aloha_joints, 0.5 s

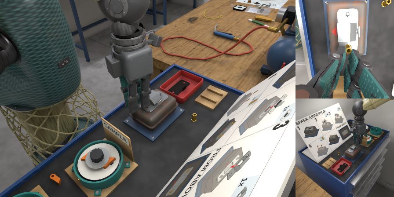R joints 162 11 12 106 -16 -58 138, 679 -202 92, 1 0 -100, 85 -53 0, 9. Torso joints 483. Camera 894 -516 438, -38 64 -67, 88 47 -5
[2.820, 0.196, 0.202, 1.858, -0.288, -1.010, 2.414, 0.08, 0.483]

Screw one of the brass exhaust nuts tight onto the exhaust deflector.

[2.752, 0.345, 0.348, 1.821, -0.495, -1.089, 1.902, 0.21, 0.484]
